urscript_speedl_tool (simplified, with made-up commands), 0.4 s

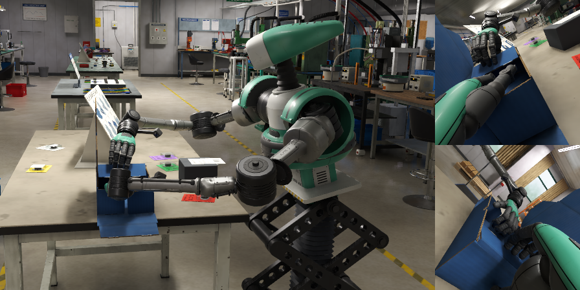R -281 427 1612, -13 88 -46, 20 -43 -88, 58, tips 15 11 124, 21 85 125, 4 84 125, -12 83 121, -27 86 109. L -229 482 1427, 6 87 48, 29 45 -85, 0, tips 66 -96 79, 23 -80 105, 5 -84 111, -13 -79 106, -32 -68 91. Base. Camera 494, 1 20 98, 100 -3 0

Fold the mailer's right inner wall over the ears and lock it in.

right: speedl(in_tool([-0.013, -0.030, 0.033, 0.04, -0.69, -0.02]), a=5)
right: rq_move(105)
right: set_thumb([0.000, 0.000, 0.000])
right: set_index([-0.002, -0.004, 0.000])
right: set_middle([0.000, -0.003, 0.000])
right: set_ring([0.000, 0.000, 0.000])
right: set_little([0.000, 0.000, 0.000])
left: speedl(in_tool([0.000, -0.010, -0.017, -0.02, -0.01, 0.00]), a=5)
left: rq_move(255)
left: set_thumb([0.000, 0.000, 0.000])
left: set_index([0.000, 0.000, 0.000])
left: set_middle([0.000, 0.000, 0.000])
left: set_ring([0.000, 0.000, 0.000])
left: set_little([0.000, 0.000, 0.000])
set_base([0.000, 0.000, 0.000])
